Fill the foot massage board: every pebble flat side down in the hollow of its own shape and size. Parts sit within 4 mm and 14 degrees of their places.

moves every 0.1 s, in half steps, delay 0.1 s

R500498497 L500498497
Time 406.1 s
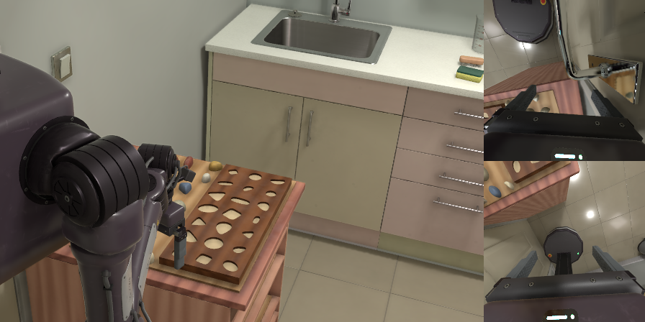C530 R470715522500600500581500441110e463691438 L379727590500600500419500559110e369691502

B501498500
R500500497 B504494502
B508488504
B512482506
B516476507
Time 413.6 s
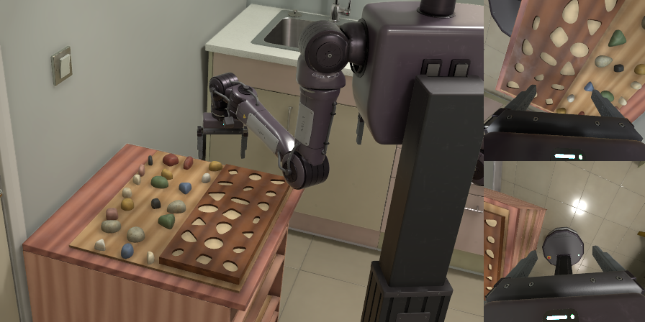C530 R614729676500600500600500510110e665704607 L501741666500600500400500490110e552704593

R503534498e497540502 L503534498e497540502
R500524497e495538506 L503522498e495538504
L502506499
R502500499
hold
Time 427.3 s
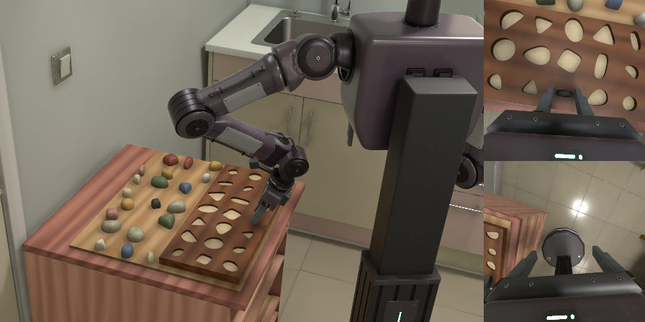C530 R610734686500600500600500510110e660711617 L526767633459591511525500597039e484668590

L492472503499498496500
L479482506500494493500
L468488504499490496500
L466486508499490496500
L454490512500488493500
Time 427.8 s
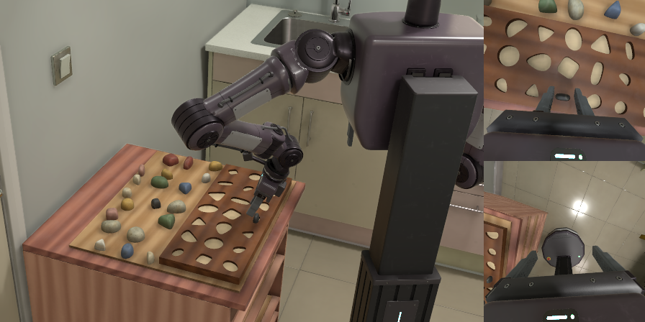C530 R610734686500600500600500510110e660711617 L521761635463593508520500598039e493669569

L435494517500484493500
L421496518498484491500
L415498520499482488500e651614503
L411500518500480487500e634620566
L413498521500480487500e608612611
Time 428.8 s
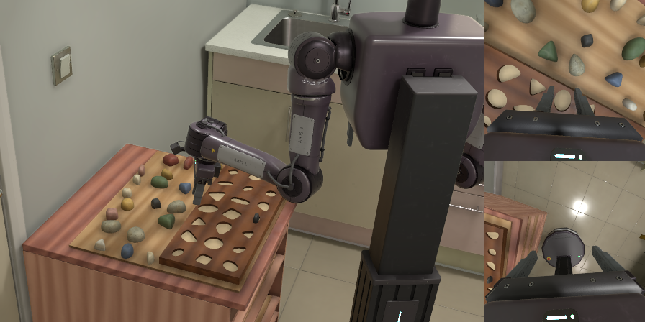C530 R610734686500600500600500510110e660710618 L482761644484599499490500599039e549710595

L398494528502476486500e425492567
L409498522503476488500e414484546
L426502519504476489500e418482528
L451506512504480495500
L475510507502482499500
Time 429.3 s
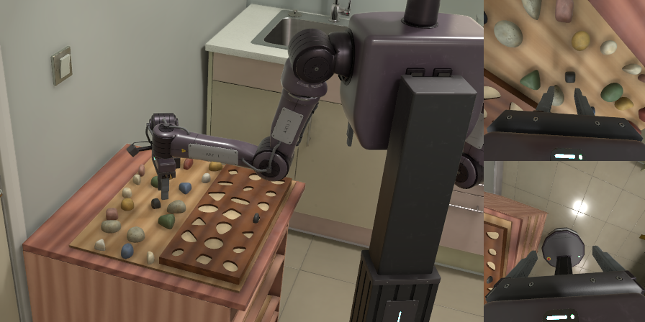C530 R609734686500600500600500510110e660711617 L459763651500600499469501595039e532708615

L491508502
L497500500500496503500
hold
hold
hold
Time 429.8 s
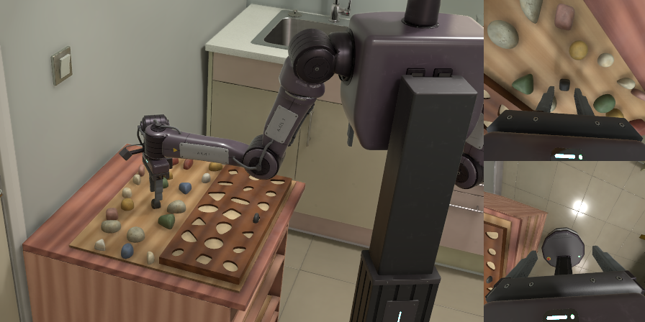C530 R610734686500600500600500510110e660711617 L455765652500600500461500592039e528707613

hold
L502496499
hold
L502496499
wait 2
L503512498
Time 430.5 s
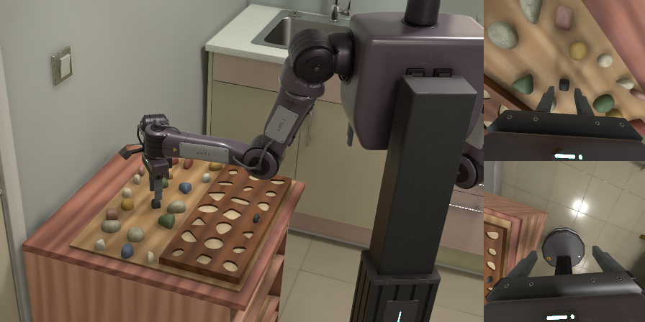C530 R609734686500600500600500510110e660711617 L455765653500600500461500592039e528707613

L503524498
L503526498
L500522497
L502516499
L503510498501502502479
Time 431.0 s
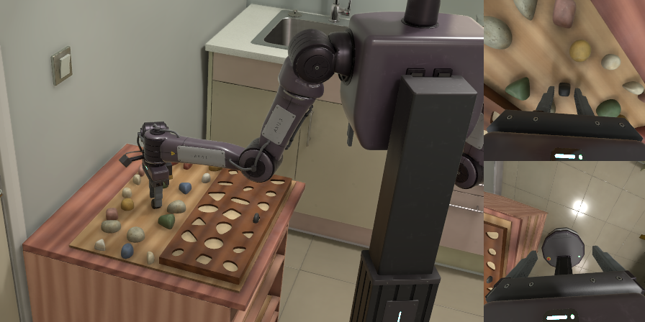C530 R609734686500600500600500510110e660711617 L455772652500600500461501592039e526707608

L502504499
hold
L502500499
hold
hold
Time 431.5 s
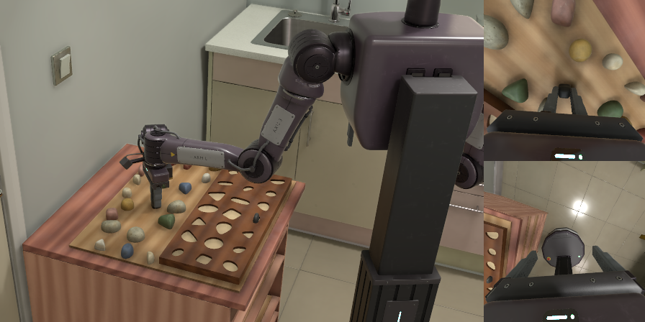C530 R610734686500600500600500510110e660711617 L455773653499600500462500593023e525706607

hold
L503498498500500500495
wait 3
Le508502507
Le519506511
Le522506509
Le519504508
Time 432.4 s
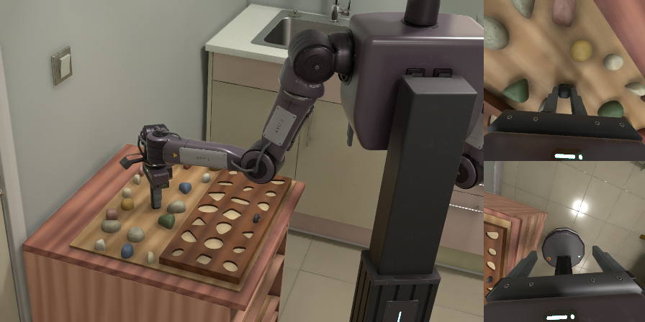C530 R609734686500600500600500510110e660711617 L455773652500600500462500593023e529708609

Le518504507
L502500499500500500500e515504506
Le512502506
L502496499
L502484499
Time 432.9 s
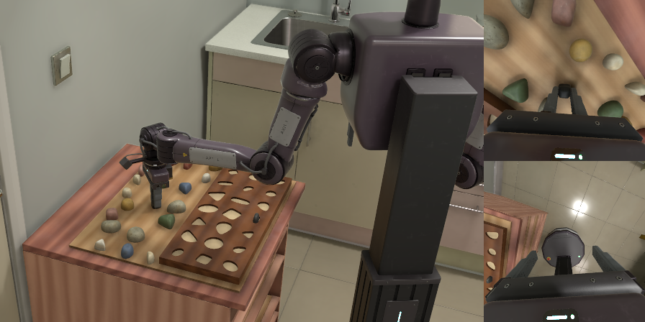C530 R610734686500600500600500510110e660711617 L455773652500600500462500593023e533709610

L503466500500498500500
L516448508500488500500
L530438520500476500500
L552450538500460500500
L570468555500448500500
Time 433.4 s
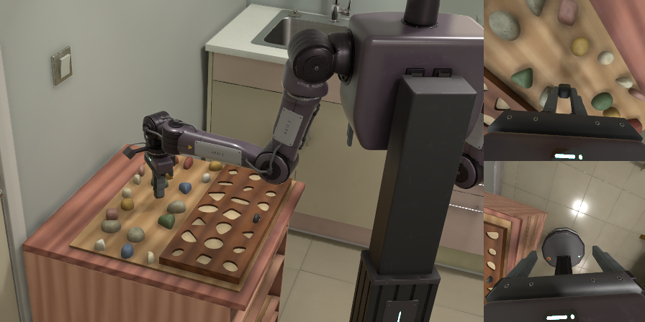C530 R609734686500600500600500510110e660711617 L458763655500600500454500589023e537709612

L579486560500442500500
L580494562500440500500
L582498561502438499500e512502483
L580498562502436499500e505502486
L582498561500436500500
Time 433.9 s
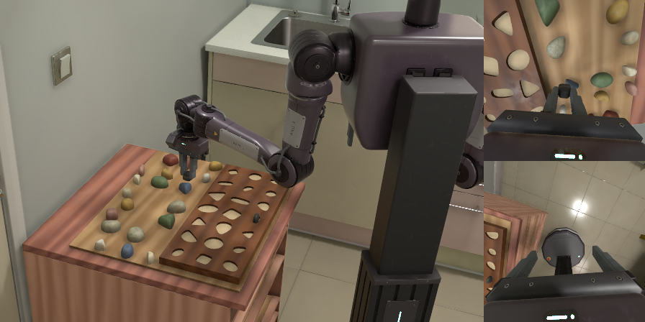C530 R610734686500600500600500510110e660711617 L479759671500600500414500552023e545710609

L580498562500436500500
L581498564502436499500
L580498562502438499500
L570500552500444500500
L556504543500450500500
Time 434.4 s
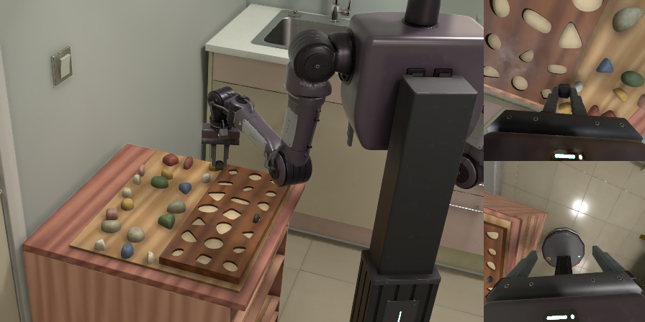C530 R610734686500600500600500510110e660711617 L501759688500600500400500493023e544710609

L536510528502462499500
L520512513502476499500
L511508504500488500500
L506502501500496500500
hold
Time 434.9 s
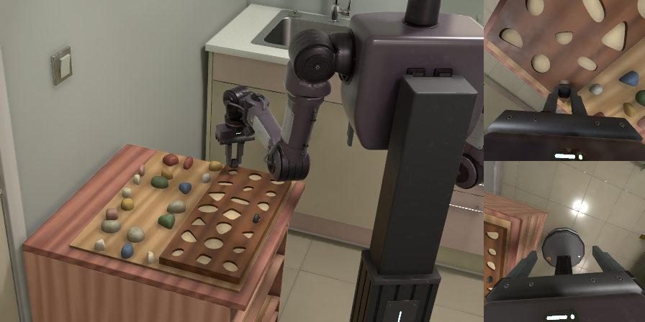C530 R610734686500600500600500510110e660711617 L510762695500600500407500463023e543710613

L500498497
L500500497
L502510499500502500500
L502520499
L502522499
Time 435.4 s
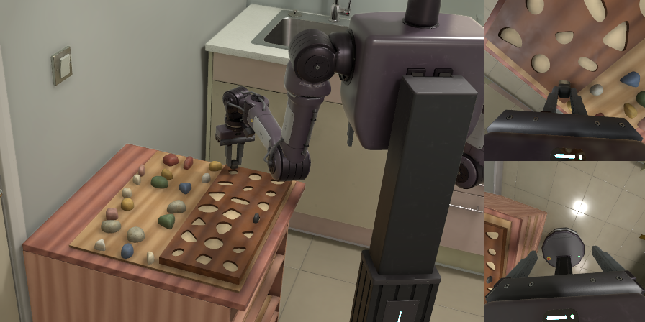C530 R610734686500600500600500510110e660711617 L510763695500600500407500463023e544710613

L502520499
L502514499
L500508497500500500510
L500504497500500500508
hold
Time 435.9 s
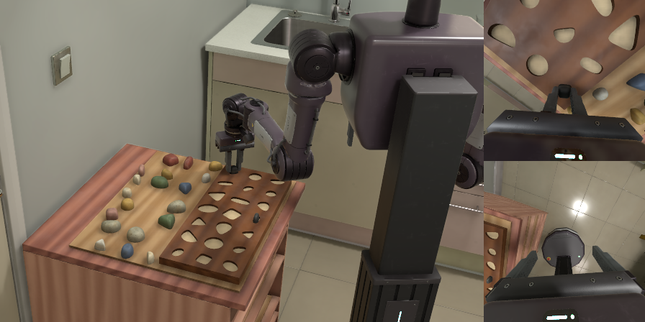C530 R610734686500600500600500510110e660711617 L510768695500600500407500464023e546710614

hold
hold
hold
hold
hold
L502482499
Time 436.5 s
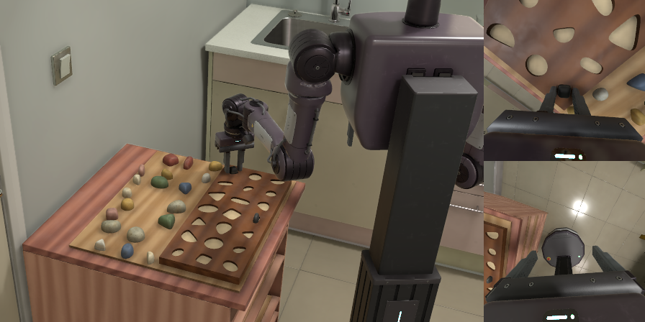C530 R610734686500600500600500510110e660711617 L510768695500600500407500464031e546710614

L498466497
L472464493504500502500
L443472488507498502506
L419482486511496504500
L403492486515494506500
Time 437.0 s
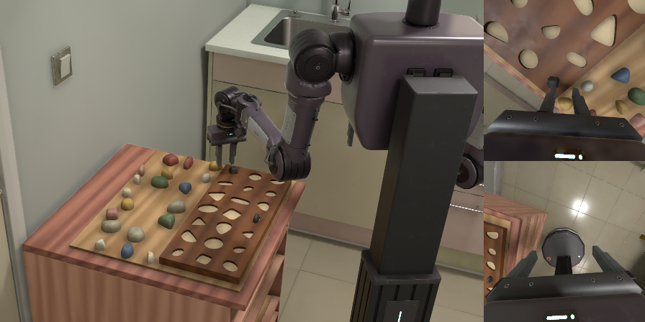C530 R610734686500600500600500510110e660711617 L501761694499600504407500463031e544710613

L398496485516494508500
L399496484516494508500
L399496484517494509500
L399496484517492509500
L398496482516492511500
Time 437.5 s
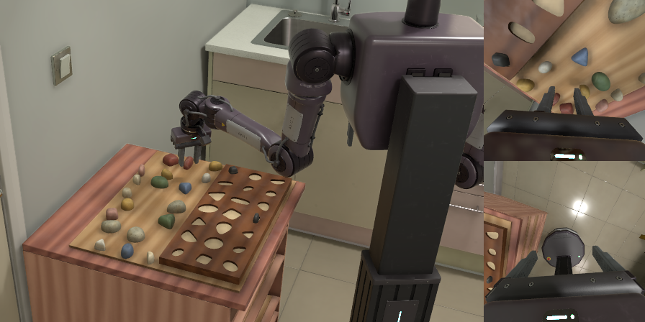C530 R610734686500600500600500510110e660711617 L470760690491597520410501457037e545708622

L400496481516494511500e478484547
L400496481516494511500
L403496481516492511500
L415500482514494509500
L433506485513494507500
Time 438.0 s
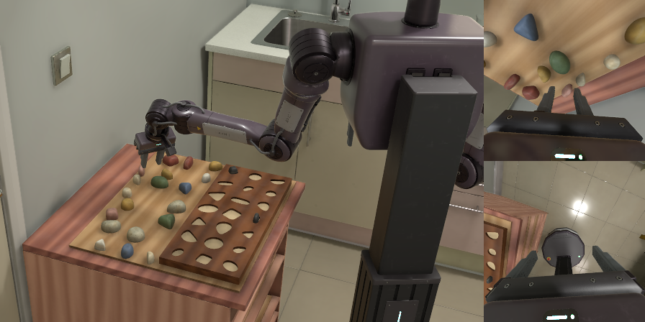C530 R609734686500600500600500510110e660711617 L443761686482592534413500451037e537704633

L458512492
L482516496502498503500
L495510496
hold
hold
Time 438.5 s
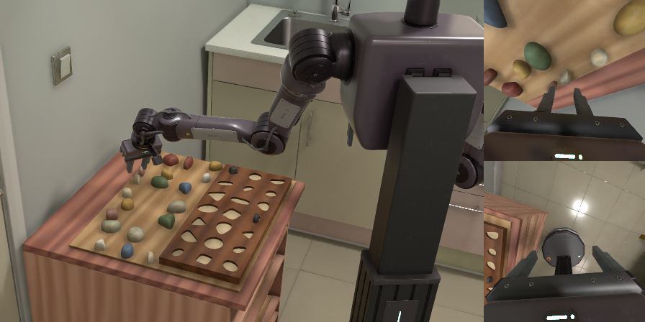C530 R610734686500600500600500510110e661711617 L437764685479591537414500450037e533702635

hold
L503512498
L503526498
L502526499
L503522500
L503516498
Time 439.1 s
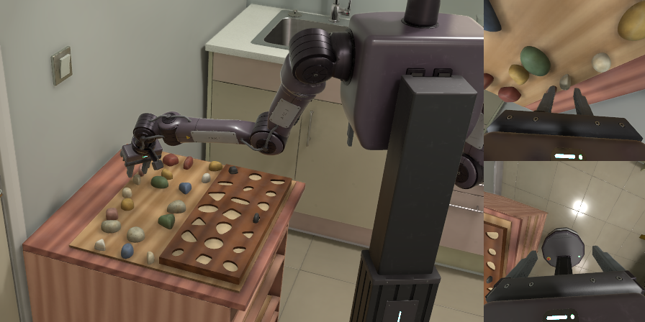C530 R609734686500600500600500510110e660711617 L437769685479591536414500450037e532702635

L503508498500498500480
L500504497
L502502499
hold
hold
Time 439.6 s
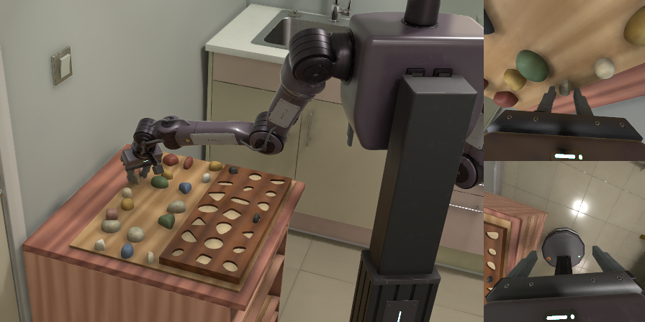C530 R610734686500600500600500510110e660711617 L437772685479591536414500449035e532702635

hold
hold
L502496499501500502494
hold
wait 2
Le489506479
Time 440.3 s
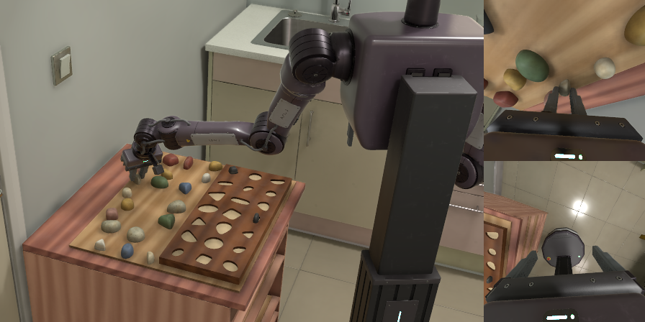C530 R610734686500600500600500510110e660711617 L437772685478590537414500449021e532702635

Le484510462
Le481510459
Le479508463
Le475504464
Le473500465
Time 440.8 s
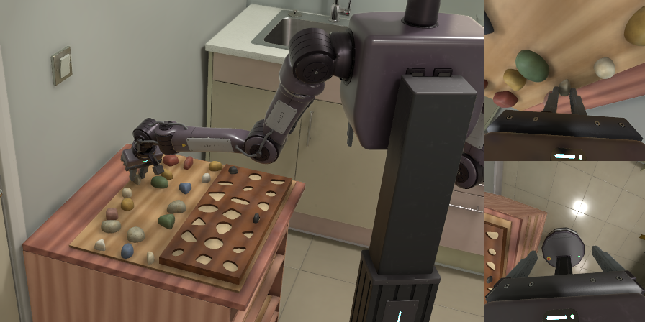C530 R609734686500600500600500510110e661711617 L437772685478591536414500449021e529704626

L502494496e474500469
L502480496e488500484
L506460495500496500500
L516444485500484500500
L530442467500470500500
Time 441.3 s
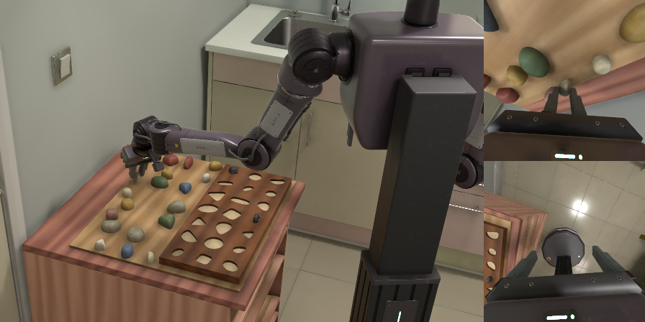C530 R609734686500600500600500510110e660710617 L437768685478591536415500448021e526705620

L549454445500464500500
L563470431500464500500
L570486424500464500500
L570496421500464500500
L570500421500462500500
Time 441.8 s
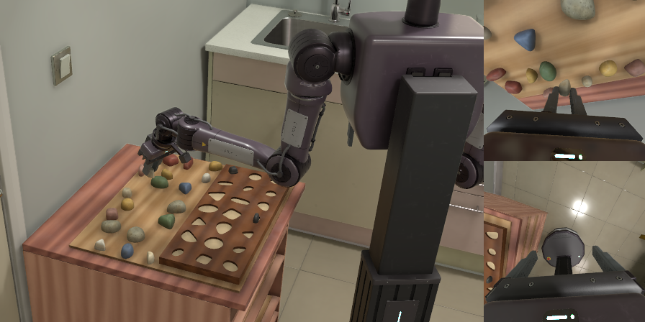C530 R610734686500600500600500510110e661711617 L450757670468591528435500424021e546710608

L570500424500462500500
L570500424499464498500
L570500421499464498500e541476406
L570500421500464500500e522464387
L570500421500464500500e508454383
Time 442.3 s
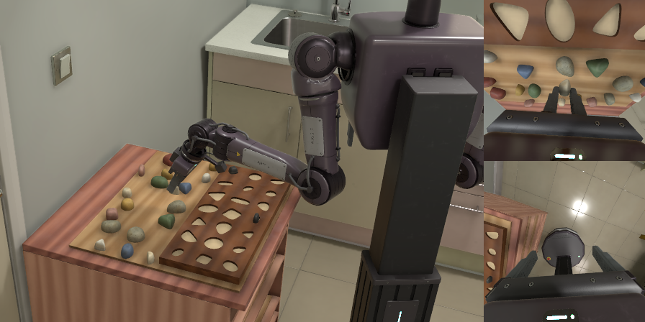C530 R610734686500600499600500510110e660711618 L471758646460591513469500405021e563705578

L570498424500464500500e504448396
L570500424500464500500e502446410
L572500422500464500500e498446421
L572500422499464498500e493446432
L572498422499464498500e495448444
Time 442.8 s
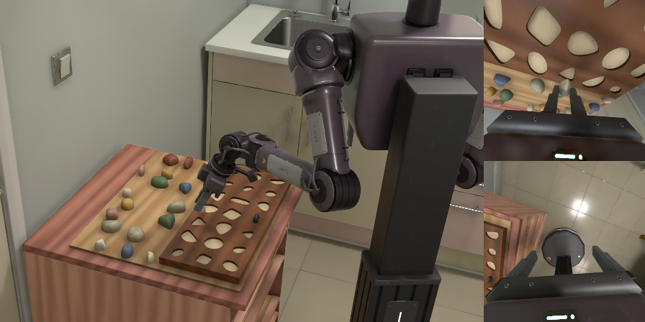C530 R610734686500600500600500510110e660711618 L488758627457590500500500400021e564693557

L569500422500464500500e502454456
L570500421500462500500e517458467
L567500423500462500500e519460475
L559504435498464501500e520472487
L545508448499466498500e520488500
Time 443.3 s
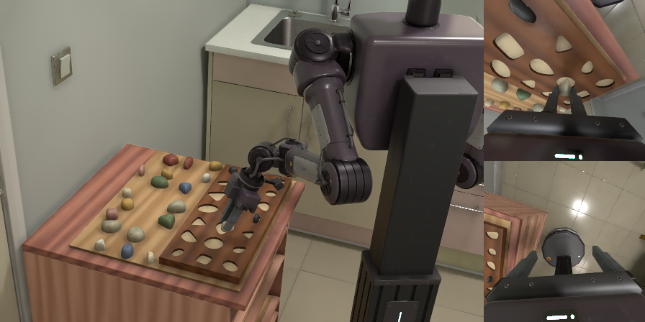C530 R610734686500600500600500510110e660711618 L507758606460591486534501406021e567679545

L528514468499470498500e501506504
L515516483500476500500e481516505
L505510494500486500500e482512503
hold
hold
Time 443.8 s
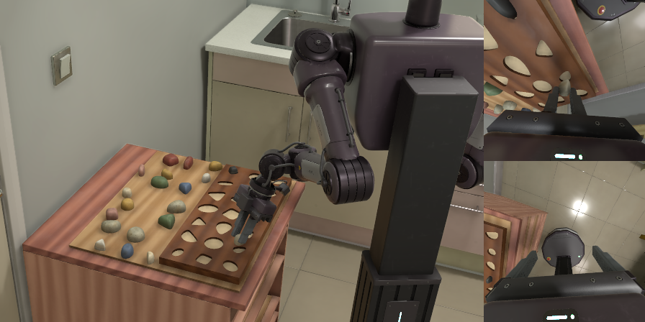C530 R610734686500600500600500510110e660711618 L514761598465591476556500417021e567679545

hold
L502510499
L499522498
L499526498
L502522499
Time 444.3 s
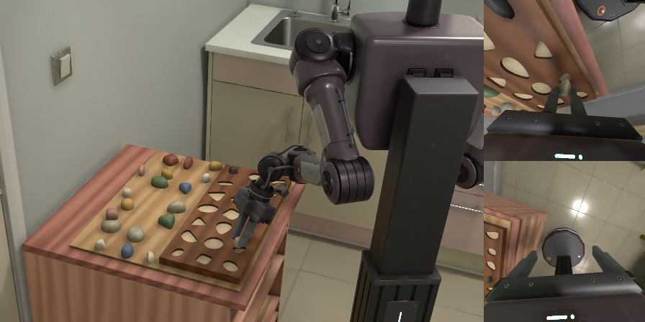C530 R610734686500600500600500510110e660710618 L514763598465591476556500417021e568680546

L502514499
L502508499500498500510
L502504499500498500508
hold
hold
